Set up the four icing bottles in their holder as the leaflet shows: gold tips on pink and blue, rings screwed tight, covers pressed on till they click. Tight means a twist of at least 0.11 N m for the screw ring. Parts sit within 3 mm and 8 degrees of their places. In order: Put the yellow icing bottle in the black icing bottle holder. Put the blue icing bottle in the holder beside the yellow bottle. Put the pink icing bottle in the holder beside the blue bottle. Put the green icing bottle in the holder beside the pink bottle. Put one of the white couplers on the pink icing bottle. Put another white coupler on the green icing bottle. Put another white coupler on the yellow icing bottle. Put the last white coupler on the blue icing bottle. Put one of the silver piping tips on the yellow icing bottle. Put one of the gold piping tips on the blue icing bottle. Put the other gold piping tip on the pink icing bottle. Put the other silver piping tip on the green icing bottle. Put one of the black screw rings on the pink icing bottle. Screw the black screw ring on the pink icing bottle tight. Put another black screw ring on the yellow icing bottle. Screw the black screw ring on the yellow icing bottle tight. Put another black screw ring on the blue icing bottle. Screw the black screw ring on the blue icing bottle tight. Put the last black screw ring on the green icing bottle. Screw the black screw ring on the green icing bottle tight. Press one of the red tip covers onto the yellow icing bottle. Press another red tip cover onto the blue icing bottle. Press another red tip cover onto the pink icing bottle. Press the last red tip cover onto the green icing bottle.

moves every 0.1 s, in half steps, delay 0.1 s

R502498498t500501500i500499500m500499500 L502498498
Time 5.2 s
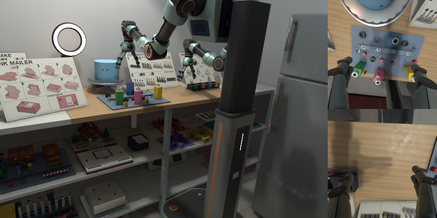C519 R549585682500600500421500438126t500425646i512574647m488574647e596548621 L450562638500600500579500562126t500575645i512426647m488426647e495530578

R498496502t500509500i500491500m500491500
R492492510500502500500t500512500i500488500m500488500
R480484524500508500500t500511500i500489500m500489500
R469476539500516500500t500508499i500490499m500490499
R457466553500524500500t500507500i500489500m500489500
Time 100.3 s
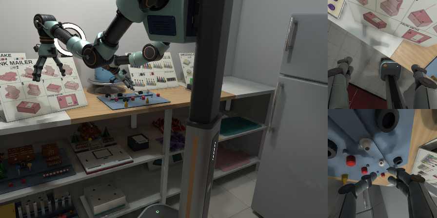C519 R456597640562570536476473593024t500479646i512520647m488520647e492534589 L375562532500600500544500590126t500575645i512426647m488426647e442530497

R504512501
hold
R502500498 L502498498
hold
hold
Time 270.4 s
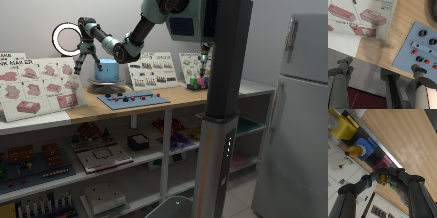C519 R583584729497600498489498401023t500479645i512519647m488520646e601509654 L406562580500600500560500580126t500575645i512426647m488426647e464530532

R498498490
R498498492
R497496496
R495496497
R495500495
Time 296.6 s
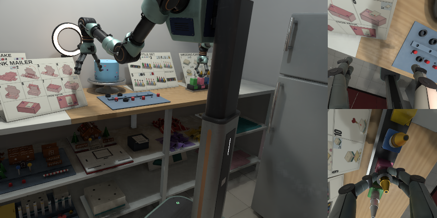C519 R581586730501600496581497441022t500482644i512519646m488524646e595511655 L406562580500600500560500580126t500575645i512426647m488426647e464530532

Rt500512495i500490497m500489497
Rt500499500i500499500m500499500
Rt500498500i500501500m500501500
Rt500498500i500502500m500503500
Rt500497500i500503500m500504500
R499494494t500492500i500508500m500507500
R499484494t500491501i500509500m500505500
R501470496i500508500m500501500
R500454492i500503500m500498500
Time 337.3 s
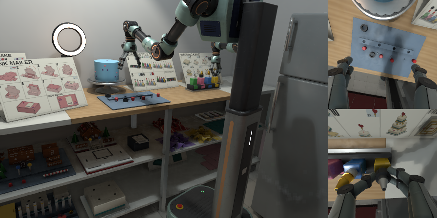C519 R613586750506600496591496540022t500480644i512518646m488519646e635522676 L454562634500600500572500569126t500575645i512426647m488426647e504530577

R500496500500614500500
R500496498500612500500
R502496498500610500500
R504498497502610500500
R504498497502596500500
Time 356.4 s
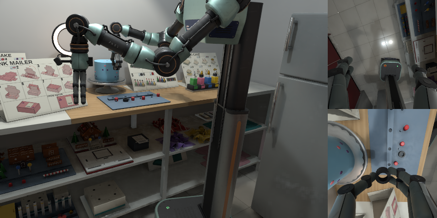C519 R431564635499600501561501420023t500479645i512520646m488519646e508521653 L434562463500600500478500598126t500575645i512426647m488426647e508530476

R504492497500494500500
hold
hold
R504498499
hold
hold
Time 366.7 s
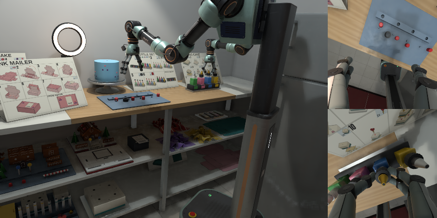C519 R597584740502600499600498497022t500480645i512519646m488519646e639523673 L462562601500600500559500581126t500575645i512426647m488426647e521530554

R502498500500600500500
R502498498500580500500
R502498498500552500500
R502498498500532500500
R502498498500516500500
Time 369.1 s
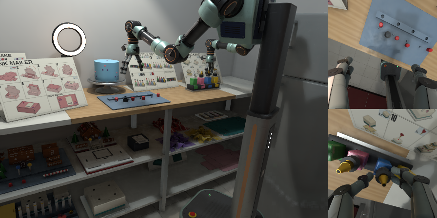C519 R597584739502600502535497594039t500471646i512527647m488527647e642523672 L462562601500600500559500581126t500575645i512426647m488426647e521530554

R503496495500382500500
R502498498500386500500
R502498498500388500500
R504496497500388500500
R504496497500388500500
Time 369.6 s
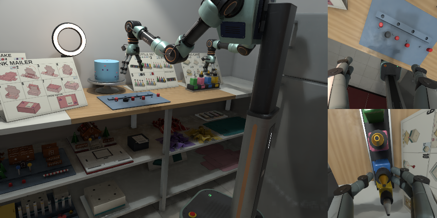C519 R598584739499600502443498582039t500471646i512527647m488527647e643523672 L462562601500600500559500581126t500575645i512426647m488426647e521530554

R502496498500388500500
R502498498500388500500
R502498500502388500500
R500496500502388500500
R500496498500388500500
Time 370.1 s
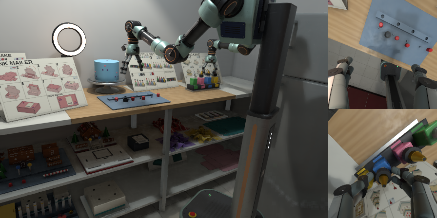C519 R598584740497600501402498481039t500471646i512527647m488527647e644522672 L462562601500600500559500581126t500575645i512426647m488426647e521530554

R500496498500390500500
R500498498500386500500
R500498498500386500500
R499496496502386500500
R500496498502388500500
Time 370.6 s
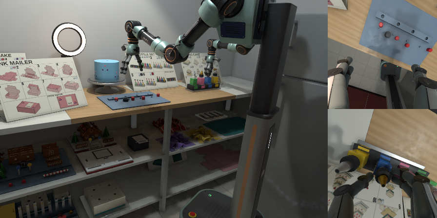C519 R598584740498600498456497410039t500471646i512527647m488527647e642522673 L462562601500600500559500581126t500575645i512426647m488426647e521530554

R502498498502396500500
R499496496500418500500
R499496496500440500500
R499496496500462500500
R501498496502482500500
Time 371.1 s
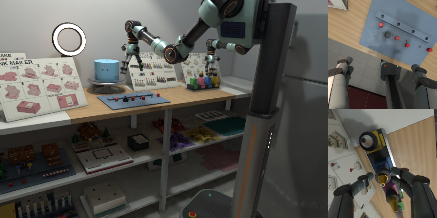C519 R598584740499600497531498405039t500471646i512527647m488527647e640522673 L462562601500600500559500581126t500575645i512426647m488426647e521530554

hold
hold
R502496498500500500500
hold
hold
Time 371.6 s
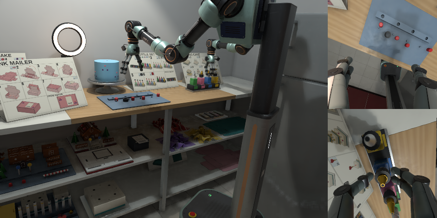C519 R598584740500600498535498406039t500471646i512527647m488527647e640522673 L462562601500600500559500581126t500575645i512426647m488426647e521530554

Rt500505500i500495500m500495500
hold
Rt500505500i500495500m500495500
Rt500505500i500495500m500495500
Rt500505500i500495500m500495500
Rt500501500i500495500m500495500
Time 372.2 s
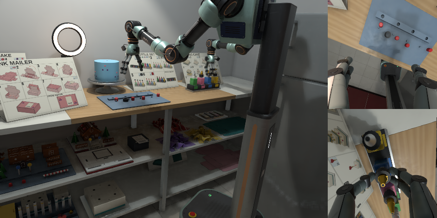C519 R598584740500600498535498406028t500477646i512522647m488522647e640522673 L462562601500600500559500581126t500575645i512426647m488426647e521530554

Rt500506498i500497499m500496499
R502496498500504500500t500516494i500489496m500489496
R502498498500526500500t500526488i500482493m500482492
R502498498500554500500t500528486i500480491m500479491
R501496496500580500500t500528487i500479492
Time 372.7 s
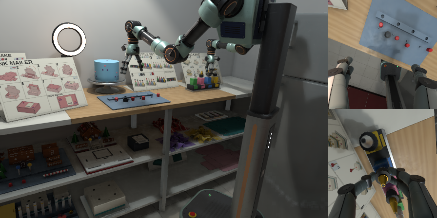C519 R598585740499600498516498401023t500480645i512519646m488520646e640522673 L462562601500600500559500581126t500575645i512426647m488426647e521530554

R503496495500600500500m500479492
R503496495500610500500t500527488
R503496495500614500500
R501496496500612500500
R501496494500612500500
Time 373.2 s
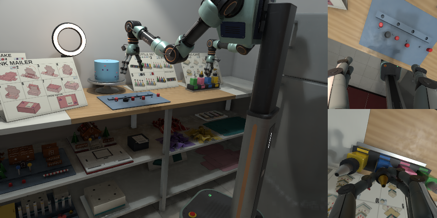C519 R598585740498600499433498426022t500480645i512519646m488520646e642522673 L462562601500600500559500581126t500575645i512426647m488426647e521530554

R501496494500612500500
R501496494500612500500
R501496496500612500500
R501496496500614500500
R499496494502612500500
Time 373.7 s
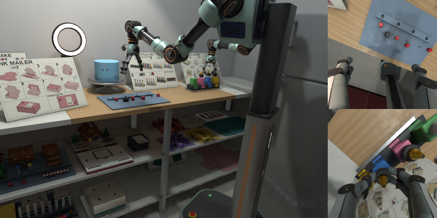C519 R598585739498600501402498520022t500480645i512519646m488520646e644523672 L462562601500600500559500581126t500575645i512426647m488426647e521530554

R499496494502614500500
R499496496500612500500
R499496496500612502500
R499496496500614502500
R499496496500618500500
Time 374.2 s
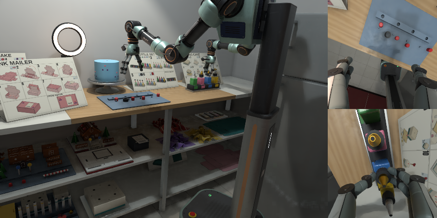C519 R598585739500600503468497595022t500480645i512519646m488520646e643523672 L462562601500600500559500581126t500575645i512426647m488426647e521530554

R500496498500620500500
R500496498500620500500
R500496498500616500500
R500496498500620500500
R500496498500620502500
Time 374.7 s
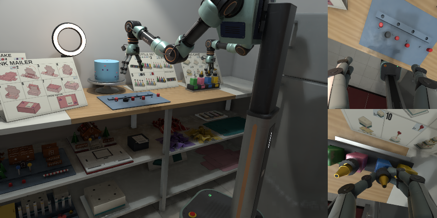C519 R597585740502600501570498571022t500480645i512519646m488520646e641523672 L462562601500600500559500581126t500575645i512426647m488426647e521530554

R502496498500616502500
R502496498500618500500
R502496498500618500500
R502496498500608500500
R502496498500584500500
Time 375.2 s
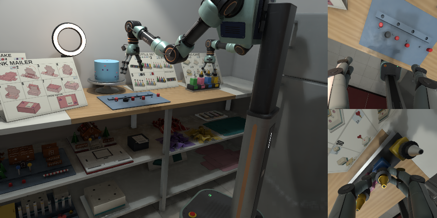C519 R597585740501600499596498472022t500480645i512519646m488520646e639523673 L462562601500600500559500581126t500575645i512426647m488426647e521530554

R501496496500562500500
R501496496500536500500
R501496496500518500500
hold
hold
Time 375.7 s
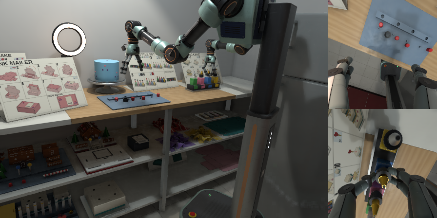C519 R597585740501600498576498435022t500480645i512519646m488520646e639523673 L462562601500600500559500581126t500575645i512426647m488426647e521530554

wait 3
R501494496
hold
hold
Rt500522490i500482493m500481493
Rt500510497i500492498m500492498
Rt500499500i500501500m500501500
Rt500498500i500502500m500502500
Rt500498500i500503500m500503500
R499496496500496500500t500497500i500504500m500504500
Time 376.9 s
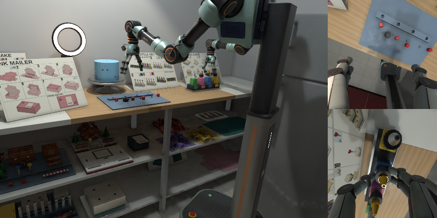C519 R597585740501600498577498436027t500477646i512521647m488522647e639522673 L462562601500600500559500581126t500575645i512426647m488426647e521530554

R499496496500474500500t500494500i500506500m500505500
R499498496500448500500
R501498496502418500500t500497500i500503500
R501498494502394500500
R501496494500384500500
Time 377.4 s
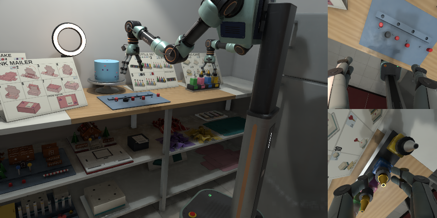C519 R597585739502600499599498488039t500472646i512527647m488527647e639523672 L462562601500600500559500581126t500575645i512426647m488426647e521530554

R499496494500382500500
R501496496500382500500
R503498495500384500500
R503498495500382500500
R501496496500382500500
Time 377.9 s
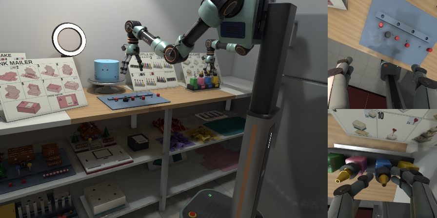C519 R597585739502600501556498583039t500472646i512527647m488527647e641523672 L462562601500600500559500581126t500575645i512426647m488426647e521530554

R501496496500382500500
R503498495502382500500
R504498497502386500500
R504496497500386500500
R502496498500386500500
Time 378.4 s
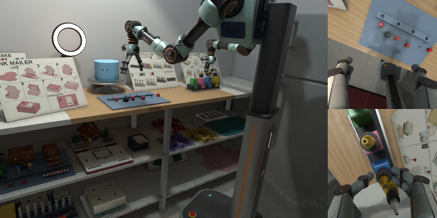C519 R598585739500600503453497588039t500472646i512527647m488527647e643523671 L462562601500600500559500581126t500575645i512426647m488426647e521530554

R502496498500386500500
R502496498500388500500
R502496498500388500500
R502498498500386500500
R502498498500386500500
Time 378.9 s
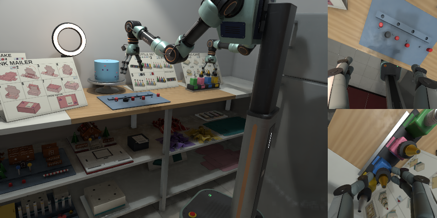C519 R598585739497600501400497504039t500472646i512527647m488527647e644523672 L462562601500600500559500581126t500575645i512426647m488426647e521530554

R500496498502386500500
R500496500502388500500
R500496498500388500500
R500498498500388500500
R500498498502386500500
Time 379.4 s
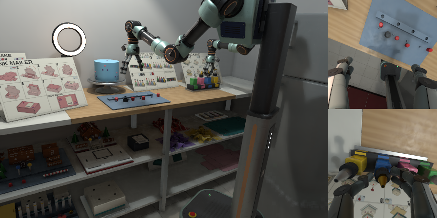C519 R598585740497600499439497421039t500472646i512527647m488527647e642522673 L462562601500600500559500581126t500575645i512426647m488426647e521530554

R500496498502388500500
R499496496502394500500
R499496496500416500500
R501496496500440500500
R502498498500466500500
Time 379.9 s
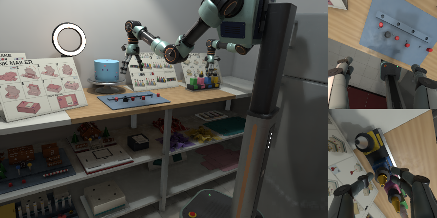C519 R597585740499600497524498403039t500472646i512527647m488527647e640522673 L462562601500600500559500581126t500575645i512426647m488426647e521530554

R502498498502482500500
hold
hold
R501496496500500500500t500503500i500497500m500497500
Rt500505500i500495500m500494500
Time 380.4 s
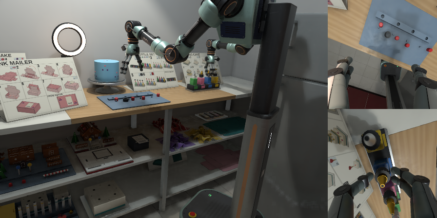C519 R598585740499600498535498406039t500472646i512527647m488527647e640522673 L462562601500600500559500581126t500575645i512426647m488426647e521530554

Rt500505500i500495500
Rt500505500i500495500m500494500
Rt500505500i500495500m500494500
Rt500501500i500495500m500494500
Rt500501500i500499500m500498500
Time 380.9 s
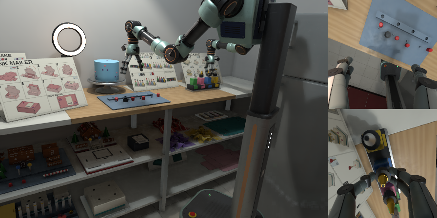C519 R598585740499600498535498407026t500477646i512521647m488520647e640522673 L462562601500600500559500581126t500575645i512426647m488426647e521530554

R502498498500504500500t500512496i500493498m500492497
R502498498500526500500t500523491i500486495m500485494
R501498496500554500500t500530486i500480492m500479491
R501496496500582500500t500527487m500478491
R501496496500602500500t500527487i500479491m500477490
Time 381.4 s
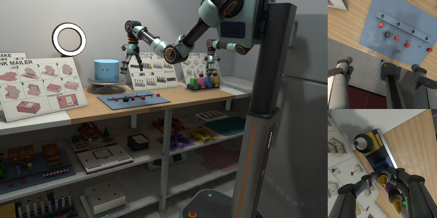C519 R598585740499600498509498400022t500480645i512519647m488519647e640522673 L462562601500600500559500581126t500575645i512426647m488426647e521530554

R503496495500612500500
R503496495500614500500
R501496496500610500500
R501496496500614500500
R501496496500614500500
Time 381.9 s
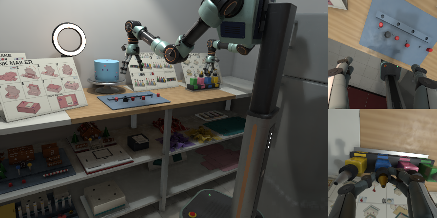C519 R598585740497600500420498441022t500480645i512519646m488519647e642522672 L462562601500600500559500581126t500575645i512426647m488426647e521530554

R501496494500612500500
R501496494500610500500
R501496494500614500500
R499496494500614500500
R499496494500614500500
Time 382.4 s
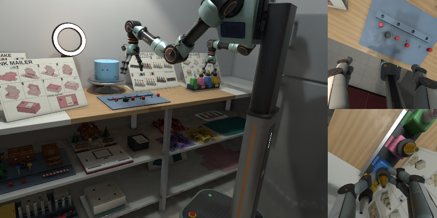C519 R598585739498600502409498541022t500480645i512519646m488519647e644523672 L462562601500600500559500581126t500575645i512426647m488426647e521530554

R499496496500612500500
R499496496500612500500
R499496496500614500500
R499496496500614500500
R499496496500618502500
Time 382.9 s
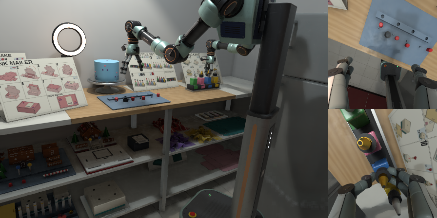C519 R597585739501600502490498599022t500480645i512519646m488519647e642524671 L462562601500600500559500581126t500575645i512426647m488426647e521530554

R499496496500616500500
R499496496500618500500
R500496498500618500500
R500496498500620500500
R500496498500620500500
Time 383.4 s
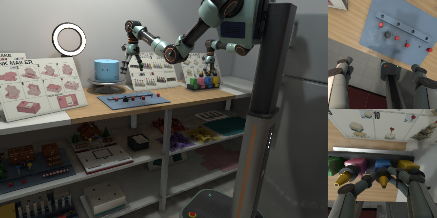C519 R597585739502600500589498546022t500480645i512519646m488519647e639523672 L462562601500600500559500581126t500575645i512426647m488426647e521530554

R502496498500620502500
R502496498500620502500
R502496498500608500500
R502496498500588500500
R502496498500560500500
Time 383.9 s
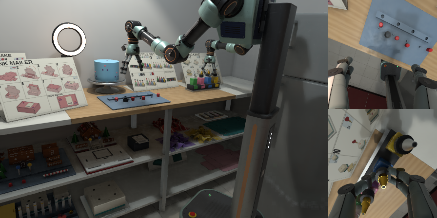C519 R597586740501600498589498455022t500480645i512519646m488519647e639523673 L462562601500600500559500581126t500575645i512426647m488426647e521530554

R501496496500536500500
R501496496500518500500
hold
hold
Rt500523490i500482493m500480492
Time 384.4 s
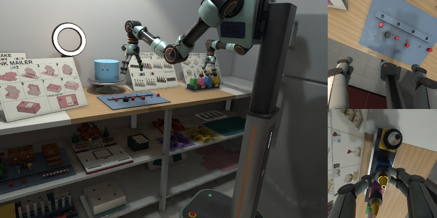C519 R597586740501600498576498435023t500479645i512519647m488519647e639523673 L462562601500600500559500581126t500575645i512426647m488426647e521530554

Rt500510497i500492498m500492498
Rt500499500i500501500m500501500
Rt500498500i500502500m500502500
Rt500498500i500503500m500503500
R499496496502496500500t500497500i500504500m500504500
R499496496502476500500t500494500i500506500m500507500
R501498496500450500500
R501498496500422500500t500497500
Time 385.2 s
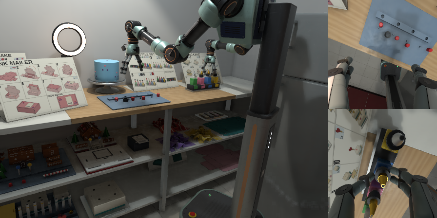C519 R597585740501600498584498445035t500473646i512525647m488525647e639523673 L462562601500600500559500581126t500575645i512426647m488426647e521530554

R499496496500398500500m500501500
R499496496500388500500
R501496496500384500500
R501498494502388500500
R501496496502386500500
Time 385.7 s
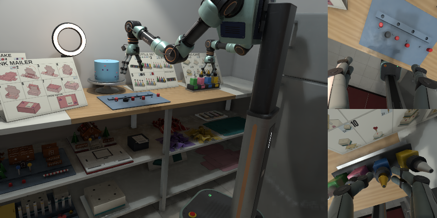C519 R597585739502600500588498547039t500471646i512527647m488528647e640523672 L462562601500600500559500581126t500575645i512426647m488426647e521530554

R503496495500386500500
R503496495500390500500
R501498496500408500500
R501498496500428500500
R501498496500456500500
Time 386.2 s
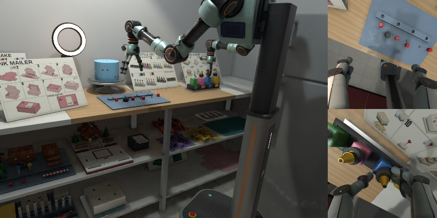C519 R597585739501600502524498597039t500471646i512527647m488528647e641524672 L462562601500600500559500581126t500575645i512426647m488426647e521530554

R502496498500478500500
R502496498500490500500
hold
hold
Rt500505500i500496500m500495500
Ri500495500m500494500
